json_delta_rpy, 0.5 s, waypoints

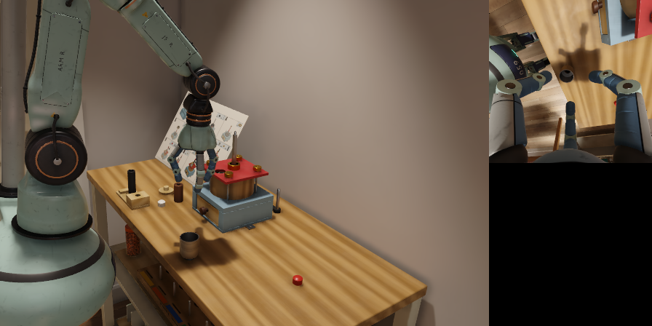R 286 -46 196, -4 3 -100, 67 -74 -5, 65, tips 0 -41 146, 35 20 146, -35 20 147. Base. Camera -203 -941 641, 54 76 -36, 82 -57 5

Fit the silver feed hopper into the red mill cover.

{"arm": {"position": {"x": -32.9, "y": -37.7, "z": -69.8}, "rotation": {"roll": -0.5, "pitch": 1.1, "yaw": -0.2}, "thumb": {"thumb_x": 0.0, "thumb_y": -0.1, "thumb_z": 0.0}, "index": {"index_x": 0.0, "index_y": 0.1, "index_z": -0.1}, "middle": {"middle_x": -0.1, "middle_y": 0.0, "middle_z": -0.1}}, "base": {"forward": 0.0, "left": 0.1, "turn_left": 0.0}}
